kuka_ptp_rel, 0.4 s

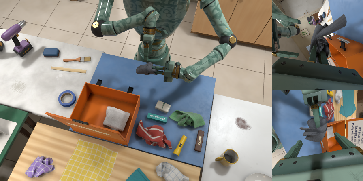R joints 73 6 -76 120 99 -146 63, 390 39 299, 54 9 -84, 84 0 54, 110. L joints 45 47 -62 94 160 -56 155, 439 76 240, 1 -99 -12, 58 10 -81, 9. Torso joints 409. Base. Camera 1177 200 1368, -46 -14 -88, -25 97 -2

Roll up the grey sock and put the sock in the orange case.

R: PTP_REL {A1 14.10, A2 -7.78, A3 -12.66, A4 -11.51, A5 10.25, A6 3.87, A7 7.71}
L: PTP_REL {A1 -0.04, A2 -0.12, A3 -0.04, A4 -0.16, A5 -0.03, A6 -0.02, A7 -0.06}
L: GRIP(7.0)
SET_torso({t1 0.8})
